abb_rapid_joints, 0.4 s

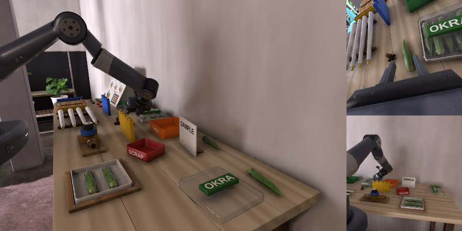R joints -7 70 55 -129 -78 -114, 585 232 62, -27 73 -63, 96 22 -16, 46. Torso joints 511. Base. Camera 509 -776 329, 26 93 -27, 96 -27 -2
MoveAbsJ [-6.7,69.7,55.4,-129.3,-78.1,-113.7], vmax, fine, tool0;
g_MoveTo 45.5;
Set_torso [511.5];
Set_base [0.0,0.0,0.0];

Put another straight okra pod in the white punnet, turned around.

MoveAbsJ [-7.8,72.4,54.3,-128.8,-76.7,-114.5], vmax, fine, tool0;
g_MoveTo 40.5;
